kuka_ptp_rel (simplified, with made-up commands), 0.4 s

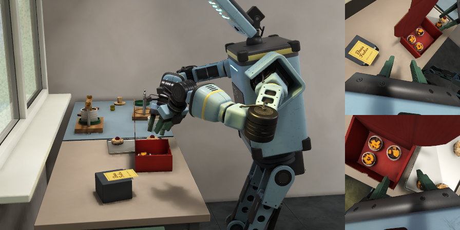R joints 82 36 -83 112 -118 73 34, 453 -84 111, 27 26 -93, 67 -74 -1, 74. L joints 60 71 -44 125 -93 66 -5, 427 263 226, 37 -46 -81, -79 -62 0, 44. Torso joints 504. Base. Camera 453 1843 703, -4 -97 -26, -100 4 0

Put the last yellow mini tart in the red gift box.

R: PTP_REL {A1 -0.69, A2 9.99, A3 0.95, A4 -1.31, A5 9.33, A6 -6.18, A7 -24.92}
